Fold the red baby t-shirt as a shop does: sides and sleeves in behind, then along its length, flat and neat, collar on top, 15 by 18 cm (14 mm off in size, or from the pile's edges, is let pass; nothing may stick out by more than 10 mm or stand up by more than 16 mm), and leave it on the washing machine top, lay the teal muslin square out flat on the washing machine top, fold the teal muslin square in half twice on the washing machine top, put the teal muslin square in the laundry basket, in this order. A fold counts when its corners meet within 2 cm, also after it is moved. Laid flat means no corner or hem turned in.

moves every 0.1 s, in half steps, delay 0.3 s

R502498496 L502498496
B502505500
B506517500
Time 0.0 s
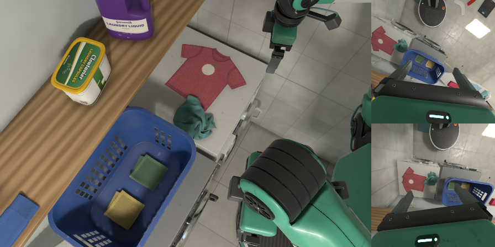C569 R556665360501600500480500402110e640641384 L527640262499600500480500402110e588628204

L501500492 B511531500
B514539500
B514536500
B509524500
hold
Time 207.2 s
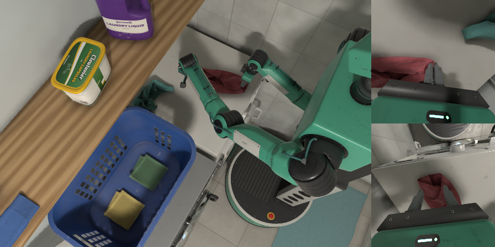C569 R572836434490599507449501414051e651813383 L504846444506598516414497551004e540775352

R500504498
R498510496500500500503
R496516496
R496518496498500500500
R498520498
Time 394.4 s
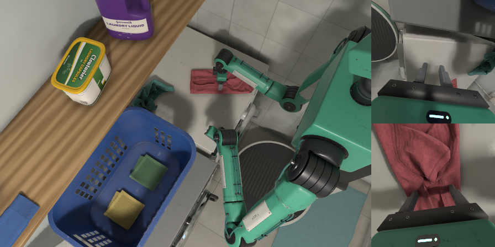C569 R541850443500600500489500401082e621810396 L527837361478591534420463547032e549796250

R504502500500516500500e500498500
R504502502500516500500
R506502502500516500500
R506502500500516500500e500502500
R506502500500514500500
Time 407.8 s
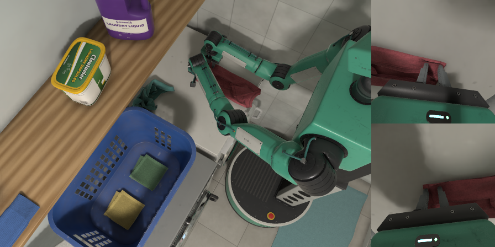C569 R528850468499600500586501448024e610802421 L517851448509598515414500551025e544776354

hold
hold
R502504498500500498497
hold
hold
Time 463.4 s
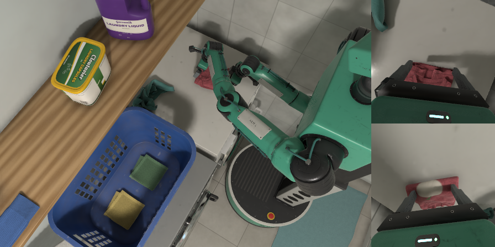C569 R550843441463591517459500409092e647813382 L515843459472595513541500591107e543761364

R498496498502500500503e488530503 Le482522495
Re490528503 Le486520497
R500498498500500500497 L502498496
hold
L500500498
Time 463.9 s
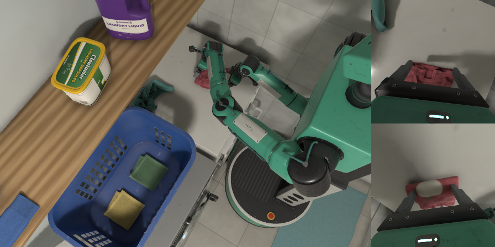C569 R550844441463591517459500409095e645821382 L515843459472595513541500591107e538768362

hold
hold
hold
R502498496500500500503 L500500496
hold
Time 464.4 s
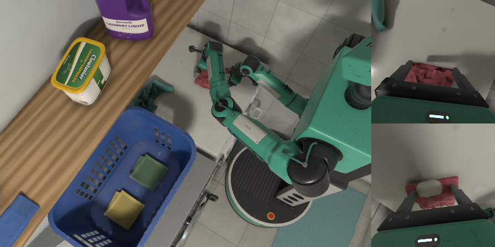C569 R550844441463591517459500409092e645821382 L515843459472595513541500591107e538768362

R500498498 L500500496
R500498498500500500497 L500500498
hold
hold
L502498496
hold
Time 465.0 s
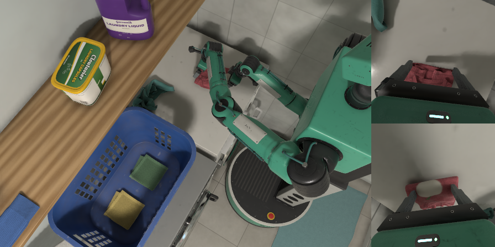C569 R550844441463591517459500409092e645821382 L514844459472595512541500591107e539768362

Le496494504
R500498498500500500503 L500498498e493486507
L500498498e493484507
R500498498500500500497 L502500496e498488506
L502502494
L504502494
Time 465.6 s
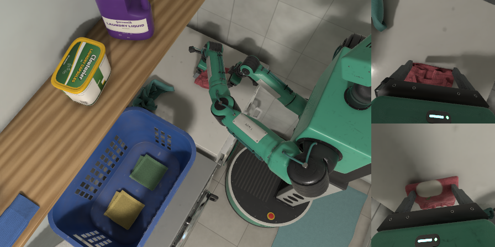C569 R550844441463591517459500409095e645822383 L514844459472595512541500591107e537766363

L504504494
L504506494
L505508492
R500498498502500500503 L505508492
L502508494
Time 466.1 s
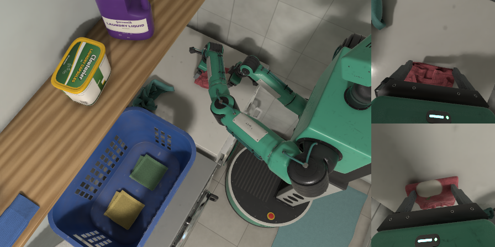C569 R550844441463591516459500409092e645822383 L515846459472595512541500591107e537766363

R502498498500500500497 L502508496
L502510496
R500498498 L502510496
L502510496
L502508498
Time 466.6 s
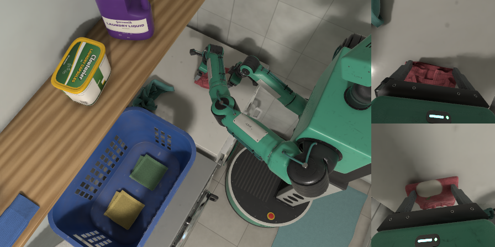C569 R550844441463591517459500409092e645822383 L516849458472595512541500591107e538767362

L502508498
R502498498500500500503 L502506498
L500508496
R500498498500500500497 L500498496
hold
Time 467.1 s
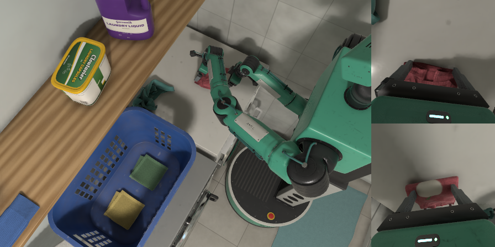C569 R550844441463591517459500409095e645822383 L516851458472595513541500591107e540768363

hold
hold
hold
hold
R500498498500500500503
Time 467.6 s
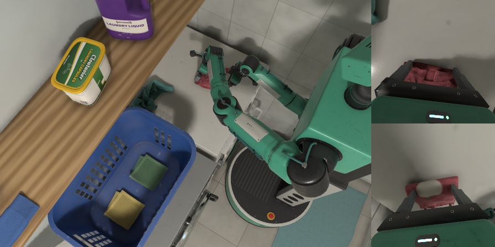C569 R550844441463591517459500409092e645822383 L516851458472595513541500591107e540768363

hold
R500500498500500500505
R502502498
R502504498
R502506498502500500500
R502506498
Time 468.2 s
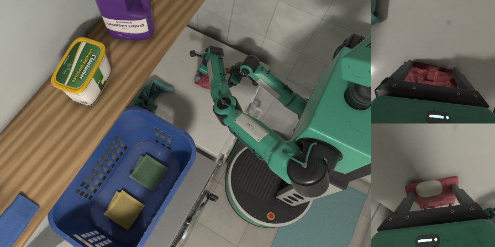C569 R550844441463591516459500409098e645822383 L516851458472595513541500591107e540768363

R502506496
R502506496
R500504498
R500502498
hold
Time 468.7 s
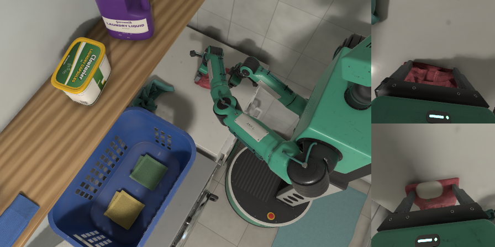C569 R550846441463591517459500409098e646822382 L516851458472595513541500591107e540768363

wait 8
R500500498
hold
hold
hold
hold
R498500500
R496500500
R496498502
R496498502
R494498501500498500500
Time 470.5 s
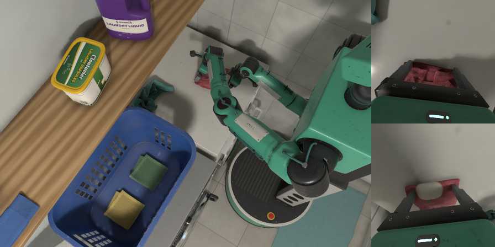C569 R550847441463591517459500409098e646822382 L516851458472595513541500591107e540768363

R494498501
R494498501
R496498500
R496498500
R496498500
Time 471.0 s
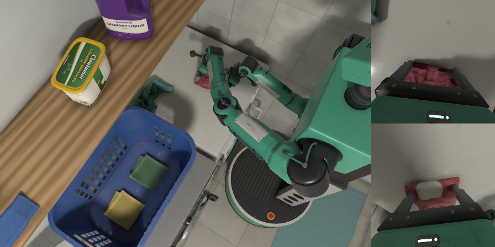C569 R548846442463591516459500409098e644822384 L516851458472595513541500591107e540768363

hold
hold
hold
hold
hold
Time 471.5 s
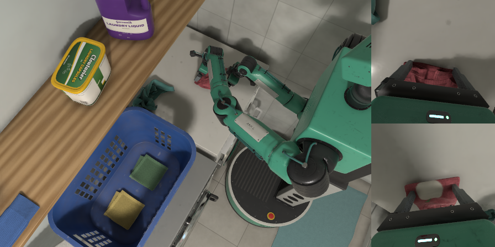C569 R547846442463591516459500409098e643822384 L516851458472595513541500591107e540768363

R498498500
hold
R496500500
R496500502
R494498501
R494498501
R494500500
R496500500
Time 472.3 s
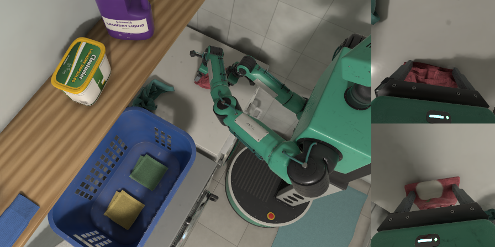C569 R546846443463591516459500409098e642822385 L516851458472595513541500591107e540768363

R496498500502502500500
R496498500
hold
hold
hold
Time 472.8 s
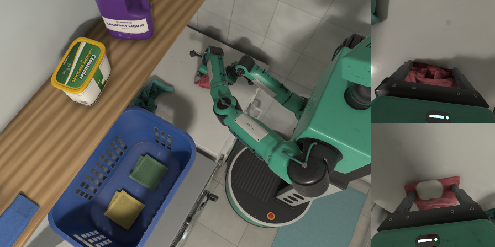C569 R545846443463591517459501409098e641822385 L516851458472595513541500591107e540768363

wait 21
R502498498
R504498496
R508498495
R508498495
R508498495
R509498493
R511500493498498500500
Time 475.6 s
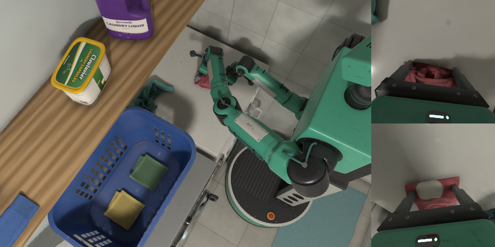C569 R546846443463591517459501409098e642822385 L516851458472595513541500591107e540768363

R510498495
R508498497500500500500
R506498495
hold
hold
